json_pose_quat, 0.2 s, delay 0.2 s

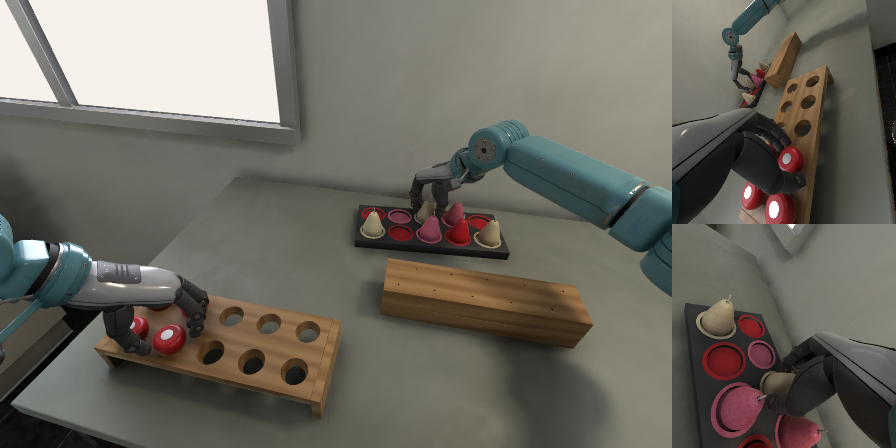R 677 -367 37, 0 0 -100, 98 21 0, 32, tips 15 21 124, 21 68 125, 4 69 125. L 483 122 68, 0 0 -100, -27 96 0, 45, tips 16 -16 125, 24 -76 125, 7 -77 125. Base. Head -16 38. Camera 190 -24 442, 76 -22 -61, -28 -96 0
{"right": {"position": [0.677, -0.367, 0.037], "rotation": [0.001, 0.630, 0.776, 0.002], "gripper": 0.032, "thumb": [0.015, 0.021, 0.124], "index": [0.021, 0.068, 0.125], "middle": [0.004, 0.069, 0.125]}, "left": {"position": [0.483, 0.122, 0.068], "rotation": [0.002, -0.139, 0.990, 0.000], "gripper": 0.045, "thumb": [0.016, -0.016, 0.125], "index": [0.024, -0.076, 0.125], "middle": [0.007, -0.077, 0.125]}, "base": [0.000, 0.000, 0.000], "head": [-0.281, 0.662]}

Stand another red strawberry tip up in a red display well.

{"right": {"rotation": [0.000, 0.630, 0.776, 0.001], "gripper": 0.031, "thumb": [0.015, 0.020, 0.124], "index": [0.021, 0.069, 0.125], "middle": [0.004, 0.070, 0.125]}, "left": {"position": [0.483, 0.122, 0.065], "gripper": 0.034, "thumb": [0.015, -0.022, 0.125], "index": [0.024, -0.071, 0.125], "middle": [0.007, -0.072, 0.125]}, "head": [-0.283, 0.660]}
